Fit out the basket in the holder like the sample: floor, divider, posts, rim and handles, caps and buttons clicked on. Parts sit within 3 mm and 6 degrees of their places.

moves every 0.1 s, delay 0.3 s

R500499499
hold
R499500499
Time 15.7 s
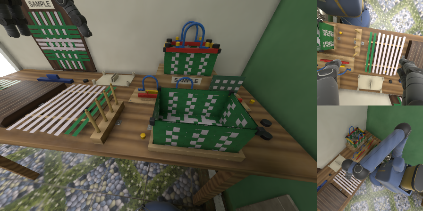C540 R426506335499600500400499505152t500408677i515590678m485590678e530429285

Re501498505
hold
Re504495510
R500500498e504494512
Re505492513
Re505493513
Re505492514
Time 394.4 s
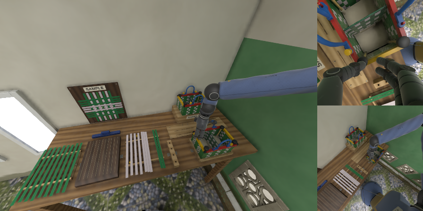C540 R568665365501600503468503405027t500477674i515526678m485526678e655533323

R498495498
Rt500498500
Rt500503499
Rt500505498
hold
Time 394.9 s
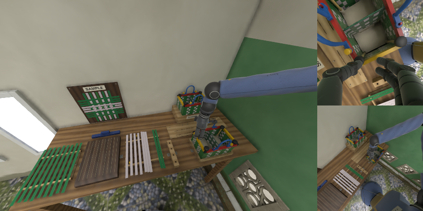C540 R567663363500600501468501405037t500467679i515526678m485526678e655532322

R499500499t500503499
R499502499
R499503499
R499503499
R499502498
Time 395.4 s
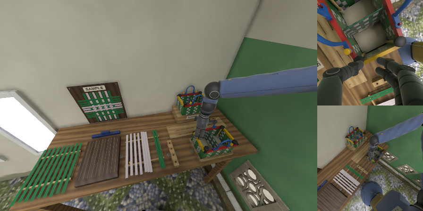C540 R567663363500600500468500405032t500471677i515526678m485526678e655532322

R498502496
R498502495
R498501495e501500499
Rt500498501
hold
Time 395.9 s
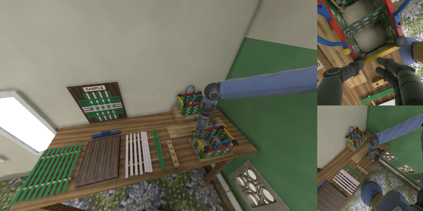C540 R567664363500600501468501405030t500473676i515526678m485526678e655532323

R499500499
R499498499t500497501
R499496499
R499495499
R498495499t500499500
Rt500501500
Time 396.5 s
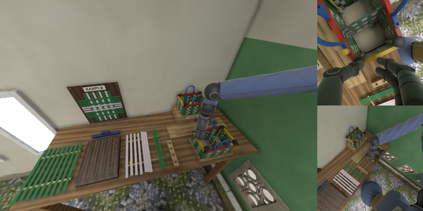C540 R567663362500600501468501405032t500472677i515526678m485526678e655531322

hold
hold
hold
hold
Rm500501500
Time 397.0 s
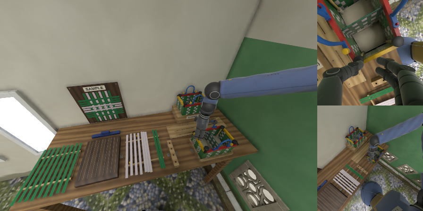C540 R567662362500600500468500405032t500471677i515526678m485526678e655531322

R499498499t500498500i500502501m500502500
R499495499
R497489499500499500500i500502500m500502500
R493484499
R481488499499498500500
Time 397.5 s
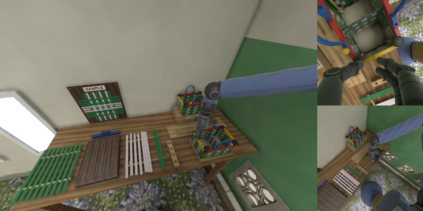C540 R567662362500600500468500405032t500472677i515526678m485527678e655531322

R467495498498497500500e477496522
R455503498497495500500e467499532
R449509499497495500500e459503537
R447511498497494500500
R448511497498494500500
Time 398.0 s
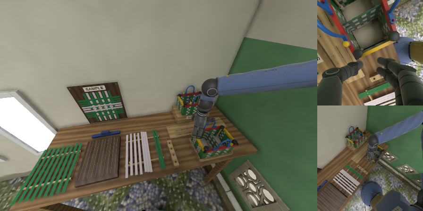C540 R557658362500600499471499404036t500470677i515528678m485529678e645527331

R448511497498494501500
R448510498497494501500e455510529
R447511497497493501500e452509528
R446511498497493501500e451511526
R447511497497493501500e452514523
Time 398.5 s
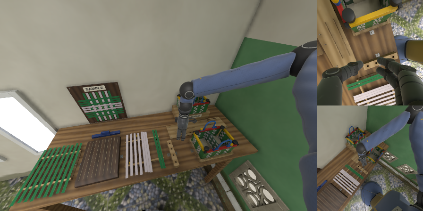C540 R533664361500600494481494402036t500470677i515528678m485529678e627531346

R448511498497493500500e453514521
R448511498497493500500e452514519
R447511498497493501500e451515517
R447510497497494501500e451514514
R447511497498494501500e450513512
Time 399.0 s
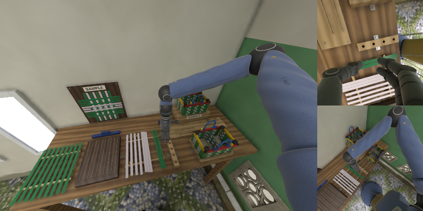C540 R506670360501599488493488401036t500470677i515528678m485529678e600536360

R448512498498493500500
R448510499498493500500
R447512497497494501500
R447511497497494501500
R450512497498495501500e451514501
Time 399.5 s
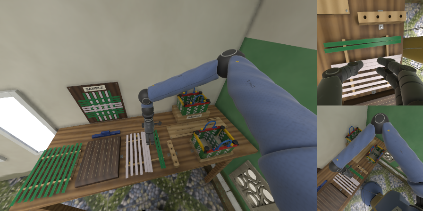C540 R479676360503598482505482402036t500470677i515528678m485529678e572542367

R454513497499495501500e453511499
R464514497499496501500e463512498
R474515496499497500500e471515498
R484516496499498500500
R492513496
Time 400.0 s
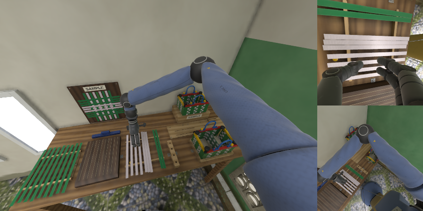C540 R452684359504597477517477404036t500470677i515528678m485529678e542551368

R497507497
hold
R500499499
hold
hold
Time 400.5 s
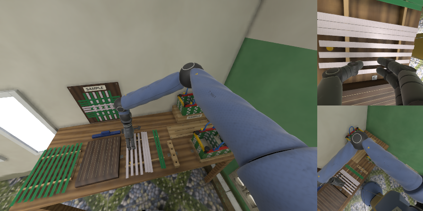C540 R446691358505597476519475405036t500470677i515528678m485529678e536556368

hold
R500497500500507500500
R500494500500515500500
R501494501500519500500
R501494501500520500500
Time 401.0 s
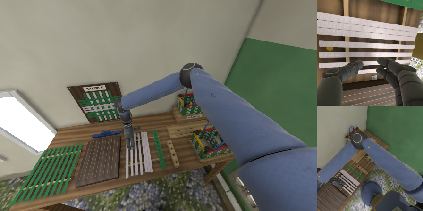C540 R446691358505597476518475405036t500470677i515528678m485529678e537556368

R502495501500520500500
R501496501500520500500
R501496502500519500500
R501496502500519500500
R501497502500519500500e518508500
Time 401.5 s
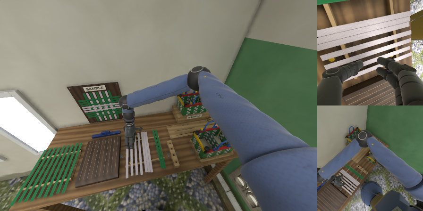C540 R446688359495597476481475405036t500470677i515528678m485529678e549562369

R502498502500520500500
R501497503500520500500
R501497502500519500500
R501498503500519500500
R501498502500519500500
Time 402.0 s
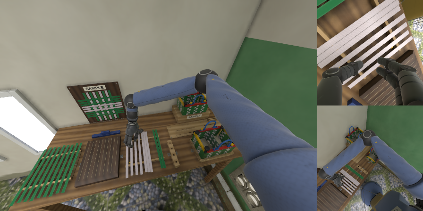C540 R447686361487597479449475418036t500470677i515528678m485529678e559565369

R501498502500520500500
R501498502501520500500
R501498502500519500500e513507498
R501499502500519500500
R501499502500519500500
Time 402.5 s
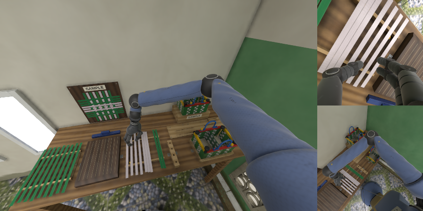C540 R448685362481597484426475438036t500470677i515528678m485529678e565570368

R501499502500519500500
R501498502500520500500
R501498502501520500500
R501499502501519500500
R501499502500519500500e507506498
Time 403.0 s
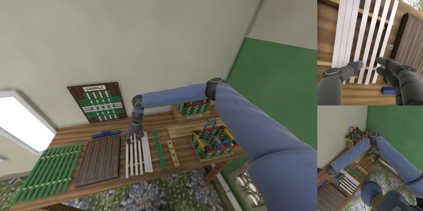C540 R449685365477597492407475471036t500470677i515528678m485529678e572575367

R501499502500519500500
R501499502500519500500
R500499502500520500500
R500500502500520499500
R500500502500519499500e498503500
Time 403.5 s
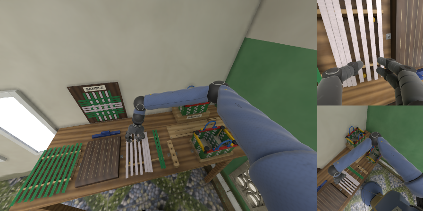C540 R450686366475597500403475501036t500470677i515528678m485529678e575578366

R500500502501519500500
R501499503501519500500
R501500502500520500500
R500500502500519500500
R500501502500519500500
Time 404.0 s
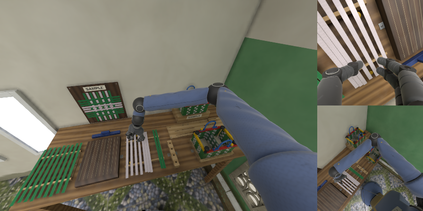C540 R451686368477597509410475535036t500470677i515528678m485529678e575581365

R500502502500519499500e491501501
R499502502500520499500e488489504
R499502502501520499500e484483505
R499501502501519500500
R500502502500519500500e489499501
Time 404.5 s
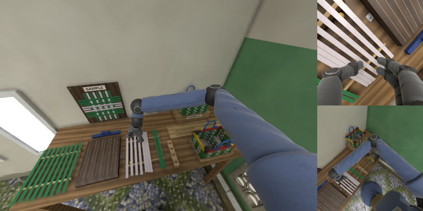C540 R451687370481597515428476565036t500470677i515528678m485529678e572583365

R500503501500519500500
R499503501500520499500e488513499
R498504501500520499500
R498504501500520499500
R498503501501518500500e490516497
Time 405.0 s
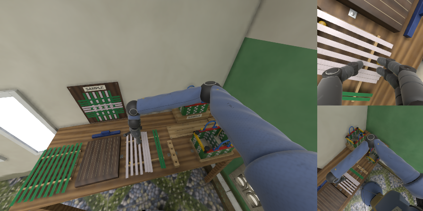C540 R452688372489597522458476587036t500470677i515528678m485529678e564581367

R499503500501511500500e495519496
hold
hold
hold
R507499500e508493501
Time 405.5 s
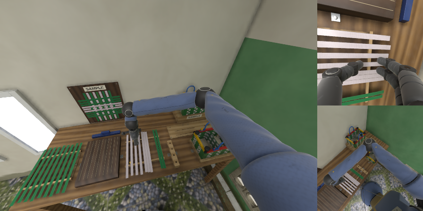C540 R452690372495597524481476595036t500470677i515528678m485529678e560587366

R516499502e514485502
R519498504e516483502
R515499503e514485502
R507499501
R502499500500501499500
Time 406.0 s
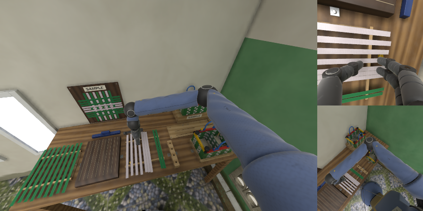C540 R456691373495597524480475595036t500470677i515528678m485529678e563585366

R499499499
hold
R497499498
R490499497e496510499
R482499496e490520497
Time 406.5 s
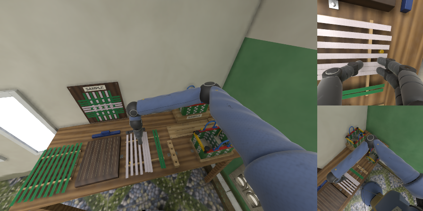C540 R459690374496597524481475595036t500470677i515528678m485529678e565580367

R480499496499500500500e487522496
R483498496e489516497
R490499497
hold
R499499499
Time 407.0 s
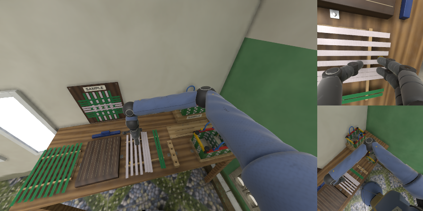C540 R453691373495597523481477595036t500470677i515528678m485529678e561586366

hold
R501499500
R508500501501500500500e510491502
R516500503e516483503
R519499503e518477504
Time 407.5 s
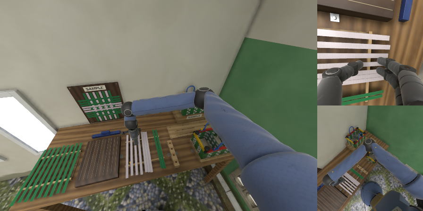C540 R452690373495597523481476595036t500470677i515528678m485529678e559588366

R516499502e517481503
R508499501e509491501
R502499500500500500500e505498500
hold
hold
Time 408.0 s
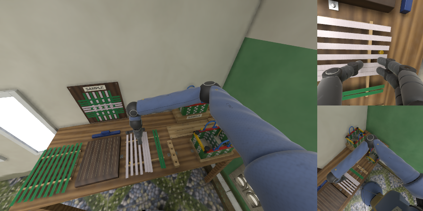C540 R459691374495597524481475595036t500470677i515528678m485529678e564579367

R499507499
R499514499
R499516499
R499511499
R495506498
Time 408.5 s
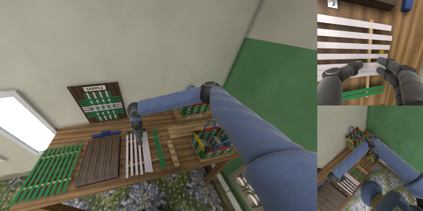C540 R459694374495597524481475595036t500470677i515528678m485529678e565581367

R490501497
R487499496
R487499496
R488499497
R491497497
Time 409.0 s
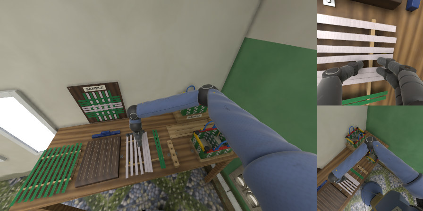C540 R456697374495597524481475595036t500470677i515528678m485529678e562584366

R495490498
R499484501e504496501
R500488511498500499500e502490502
R498496521495500499500e497483503
R495502527490500498500e490488502
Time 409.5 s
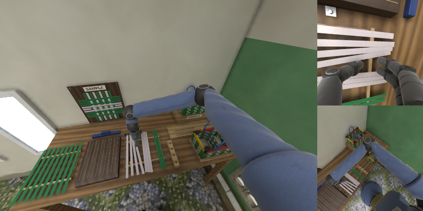C540 R453694373495597524481475595036t500470677i515528678m485529678e559583367

R494504527485500497500e485497501
R495503523486500497500e485501500
R497501519489500498500e483494501
R498500509494500499500
hold
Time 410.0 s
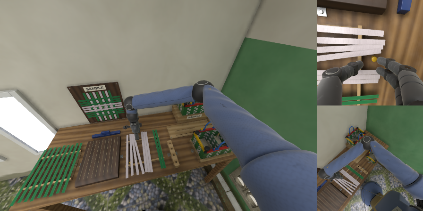C540 R452694384498600508480492598036t500470677i515528678m485529678e556578367

R500499498
hold
hold
hold
R499500499
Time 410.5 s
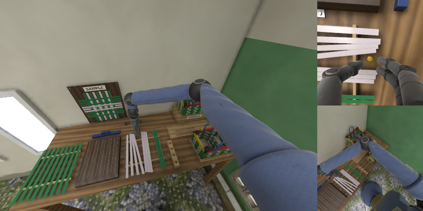C540 R452695388499600500480500598036t500470677i515528678m485529678e552576368

R499501499
hold
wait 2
R499499499500498499500t500506500i500495500m500494500
R499500499500496499500
R499500499500495500500t500506500
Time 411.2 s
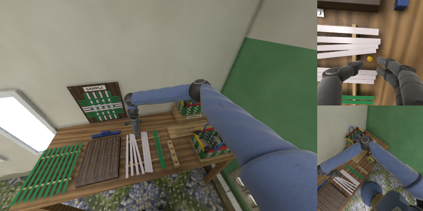C540 R452696388499600500480500598036t500470677i515528678m485529678e552577368

R499501499500494500500t500502499i500499500m500499499
R499501500500494500500t500505498i500497499m500496499
R499501499500494500500t500501500i500498500m500498500
R499500499500494500500t500504499i500497499m500497499
R498501499500494500500t500507498i500495499m500495499
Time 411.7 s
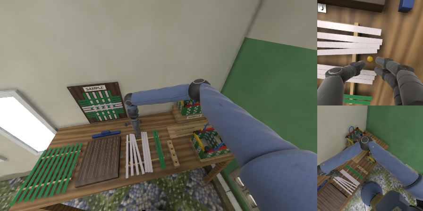C540 R452696388500600500472500596025t500476677i515524678m485523678e551576368

R498502499500496500500t500499500i500500501m500501500
R499503499t500497501i500501501
R500504499m500503501
R500505499
R499505499
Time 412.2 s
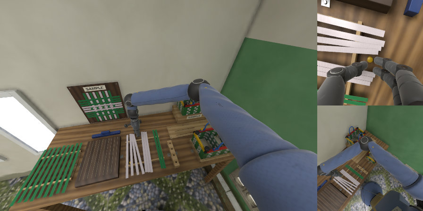C540 R451697388500600500464500593016t500481675i515520678m485519677e550576368

R499505499
R499505499
R499505499
R499504499
R500502499
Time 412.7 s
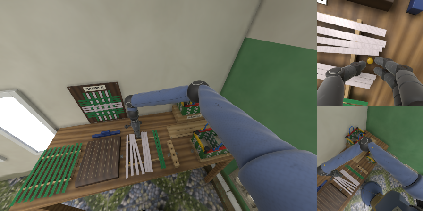C540 R451701388500600500464500593022t500477676i515522678m485522678e550579367

R500502500e498500500
R499502500
R498501499
R499501499
R499499499
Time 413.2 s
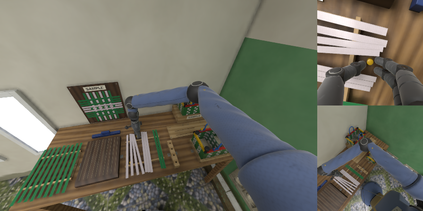C540 R452703388500600500464500593022t500477676i515522678m485522678e550579367

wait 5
Rt500504500i500495500m500495500
hold
Rt500504500
Rt500504500i500495500m500495500
Rt500504500i500495500m500495500
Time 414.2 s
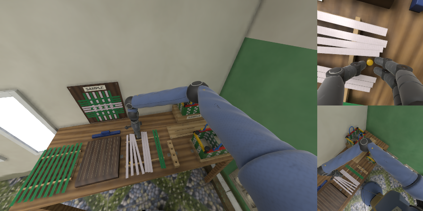C540 R451703388500600500464500593018t500479676i515520678m485520678e549579367

Rt500499500i500500499
Rt500499500i500501500m500495500
Rm500495500
Rm500495500
Rt500501500i500499500m500500499
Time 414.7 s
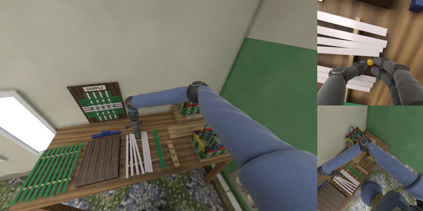C540 R451703388500600500464500593011t500481677i515517678m485513678e549579367

Rt500506498i500495498m500498498
Rt500511496i500491497m500494497
Rt500514494i500488495m500491496
hold
Ri500487495m500495498
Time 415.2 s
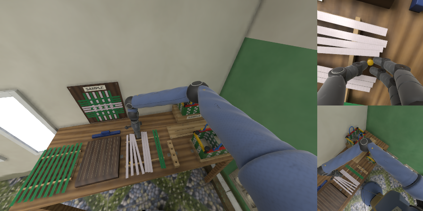C540 R451703388500600500464500593006t500484676i515517678m485508676e549579367

Rt500509496i500486495
R500496499
R500489499
R499482499
R499478499
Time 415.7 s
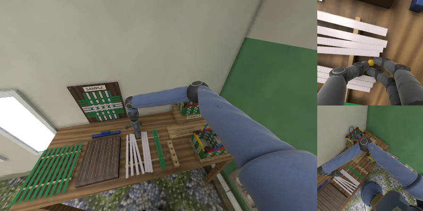C540 R451703388500600500464500593001t500486675i515517678m485501674e549579367

R499481499
R499489499
hold
hold
R506490499e507491501
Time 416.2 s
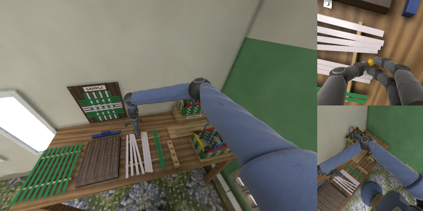C540 R452694388500600500464500593000t500486675i515517678m485501674e551575368

R516481498e514475503
R531475499501501500500e528466503
R544476498e541471501
R551476498500502500500
R553477498500502500500
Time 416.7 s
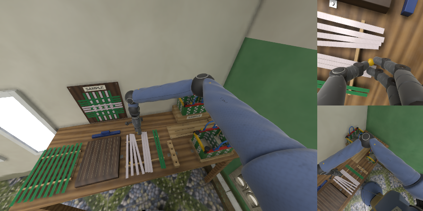C540 R456689387500600500464500593000t500486675i515517678m485501674e554569368

R552477499500502501500e555485493
R552478498500502500500e554485491
R551477498500503500500e552484488
R551477498t500509497i500485494e551485486
R552477498499502500500e552482483
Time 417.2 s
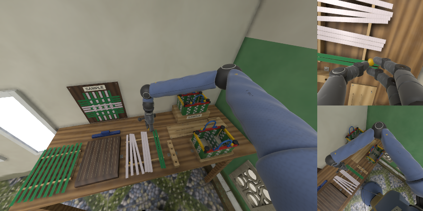C540 R482678387499600502467498594000t500486675i515517678m485501674e579557366

R552477498500502500500e547468481
R552478498500503500500e545469479
R551475499500503500500e545475477
R552478498500503500500e548486474
R552477498500502500500e549487471
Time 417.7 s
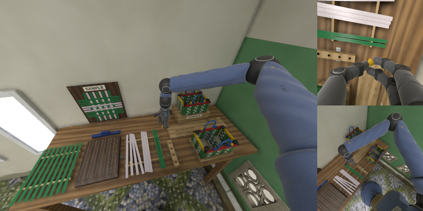C540 R510666386498600503471497596001t500486675i515517678m485501674e606546358

R552477498500502500500e546489470
R551477499500503500500e543490469
R551477498500503500500e544491466
R551477498500502500500e541492465
R551477498500502500500e539492464
